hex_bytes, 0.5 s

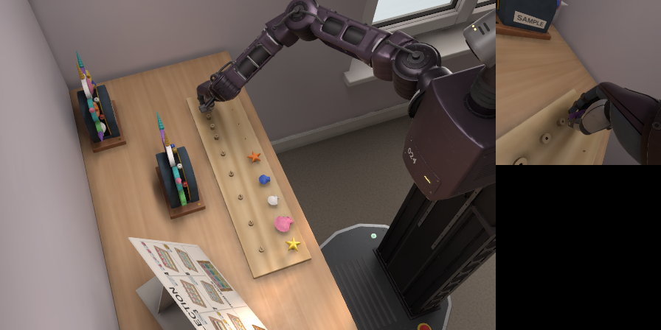R -118 1147 944, 2 100 2, -59 0 80, 5, tips 13 30 105, 21 48 106, 6 47 105, -8 34 49, -18 34 45. Base. Camera 1215, 0 84 54, 100 0 0

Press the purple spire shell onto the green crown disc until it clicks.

88F79065F7BA5C959FFFF80A8147FE8017F27FD8008008008018137F07FC80F7F1800800800
